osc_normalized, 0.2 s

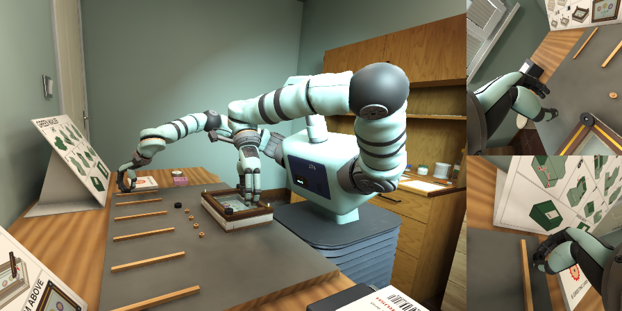R 744 -237 850, 0 1 -100, 73 -68 0, 15, tips 13 25 104, 20 53 105, 6 53 105. L 504 171 945, 0 0 -100, -17 -99 0, 32, tips 13 -17 105, 20 -62 106, 5 -62 106. Base. Camera 749 594 1131, -43 -88 -19, -90 43 5

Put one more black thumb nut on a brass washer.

[0.000, -0.002, 0.000, 0.000, 0.000, 0.000, 0.99, 0.000, 0.000, 0.000, 0.000, 0.000, 0.000, 0.000, 0.000, 0.000, 0.029, -0.065, -0.019, 0.002, 0.003, 0.227, 0.20, 0.000, 0.000, 0.000, 0.000, 0.000, 0.000, 0.000, 0.000, 0.000, 0.000, 0.000, 0.000]
